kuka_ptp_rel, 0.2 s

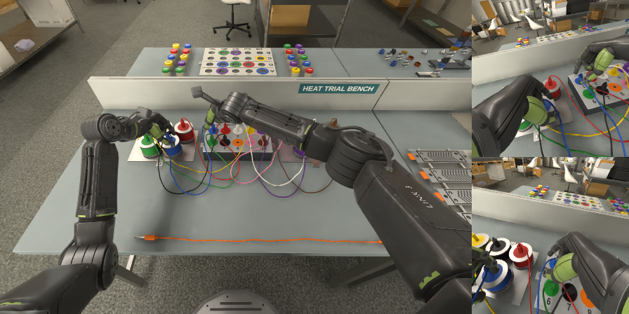R joints 72 4 -82 59 44 -44 81, 658 103 104, 8 51 -86, 100 -9 4, 16, tips 15 25 125, 15 69 126, 7 43 75, -9 40 66, -21 39 60. L joints 28 14 2 94 35 -77 16, 589 208 105, 11 -49 -87, -99 -7 -9, 15, tips 15 -25 125, 15 -69 126, 7 -43 75, -10 -39 66, -22 -39 59. Torso joints 425. Base. Head 0 50. Camera 104 2 590, 64 0 -77, 0 -100 0

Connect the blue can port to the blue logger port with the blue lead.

R: PTP_REL {A1 2.01, A2 5.59, A3 -0.99, A4 11.21, A5 -1.38, A6 -9.68, A7 1.60}
R: GRIP(16.0)
R: SET_middle({middle_x 0.1, middle_y 0.4, middle_z -1.8})
R: SET_ring({ring_x -1.2, ring_y 1.2, ring_z 0.0})
L: PTP_REL {A1 -0.30, A2 1.33, A3 -2.16, A4 4.71, A5 -3.38, A6 -3.79, A7 1.49}
L: GRIP(15.2)
L: SET_middle({middle_x 0.3, middle_y 1.0, middle_z -0.7})
L: SET_ring({ring_x 0.0, ring_y -1.2, ring_z 0.3})
